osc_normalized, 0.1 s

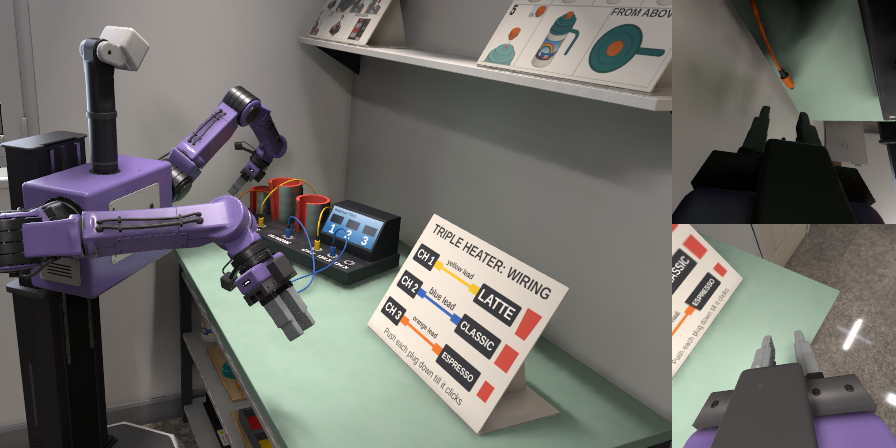R 658 -328 190, 68 -11 -73, -16 -99 0, 30. L 54 685 88, -61 -14 -78, 23 -97 0, 40. Base. Camera 955 -1203 688, -26 91 -32, 95 29 6

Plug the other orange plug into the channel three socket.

[0.000, 0.000, 0.000, 0.000, 0.000, 0.000, 0.36, -0.011, 0.005, -0.082, 0.000, 0.000, 0.000, 0.16, 0.000, 0.000, 0.000]
